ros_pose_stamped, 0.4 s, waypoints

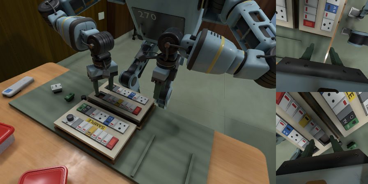R 457 -70 98, 0 1 -100, 87 -49 0, 52. L 388 153 144, 0 0 -100, -100 0 0, 52. Base. Camera 869 272 519, -72 -31 -62, -47 88 9
right_pose: {position: {x: 0.4565, y: -0.0699, z: 0.0984}, orientation: {x: -0.863, y: -0.505, z: -0.001, w: 0.002}}
right_gripper: {position: 0.0518}
left_pose: {position: {x: 0.3882, y: 0.1531, z: 0.1442}, orientation: {x: 0.706, y: -0.708, z: -0.001, w: 0.002}}
left_gripper: {position: 0.0518}
base: {forward: 0.0000, left: 0.0000, turn_left: 0.000}

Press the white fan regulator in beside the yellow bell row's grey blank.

right_pose: {position: {x: 0.4687, y: -0.1249, z: 0.1041}, orientation: {x: -0.990, y: -0.139, z: -0.003, w: 0.002}}
left_pose: {position: {x: 0.3886, y: 0.1528, z: 0.1440}, orientation: {x: 0.706, y: -0.708, z: 0.002, w: 0.002}}
base: {forward: -0.0003, left: 0.0003, turn_left: 0.000}
